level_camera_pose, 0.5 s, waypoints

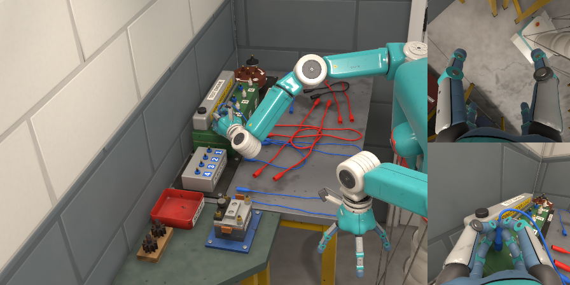R -63 925 1561, -38 4 93, 67 70 25, 9, tips 0 -9 122, 10 0 122, 0 14 122, -14 0 122. L 235 897 889, 0 100 1, 4 -1 100, 126, tips 0 73 123, 73 0 123, 0 -73 123, -73 0 123. Base. Camera 1881, -5 55 83, 100 9 0
R484731640462504593567570525009t500500500i500500500m500500500r500500500 L559724472500600501504499600126t500500500i500500500m500500500r500500500 B500500500

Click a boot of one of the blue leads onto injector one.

R485737640462503593568569525000t500521485i471500477m500472480r528500480
